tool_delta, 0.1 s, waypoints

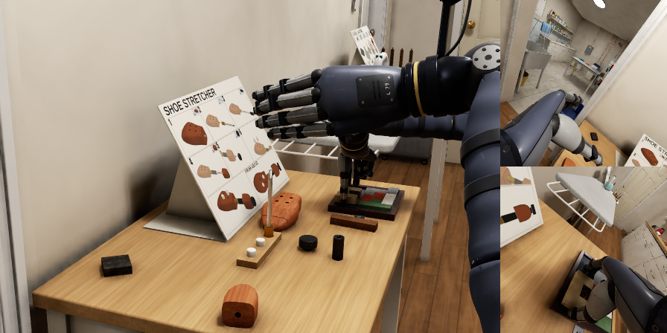R 237 479 1367, 0 100 -1, 34 1 94, 68, tips 16 5 125, 24 88 125, 6 88 125, -10 43 56, -22 41 51. L 68 148 757, -46 36 81, 88 7 47, 96, tips 15 12 123, 21 -106 124, 4 -106 125, -13 -107 122, -28 -104 102. Base. Camera 518, 1 30 95, 100 -2 0

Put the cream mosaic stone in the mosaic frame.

R499500500499500499486t501531497i499483499m500485498r500500500l500500500 L500500500 B501500500
